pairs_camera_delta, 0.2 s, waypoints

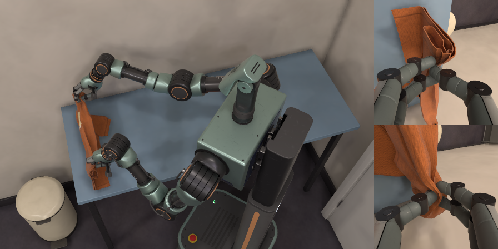R -455 -113 1817, -56 53 64, -79 -11 -61, 0, tips 0 -6 143, 12 8 146, -12 8 146. L -354 148 1645, -49 31 81, -86 -2 -51, 0, tips 0 0 141, 12 -8 147, -12 -1 143. Base. Camera 1616, 1 -55 -84

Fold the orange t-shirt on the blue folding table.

R: position x=+15 y=-1 z=+7 rotation rx=-0.5 ry=+0.4 rz=-1.4 thumb thumb_x=+0 thumb_y=+18 thumb_z=-10 index index_x=+0 index_y=-16 index_z=-7 middle middle_x=+0 middle_y=-16 middle_z=-8 | L: position x=+15 y=-1 z=+7 rotation rx=-0.9 ry=-1.3 rz=+0.3 thumb thumb_x=+0 thumb_y=-13 thumb_z=-9 index index_x=+0 index_y=+18 index_z=-9 middle middle_x=+0 middle_y=+11 middle_z=-6 | base forward=+0 left=+1 turn_left=+0.0
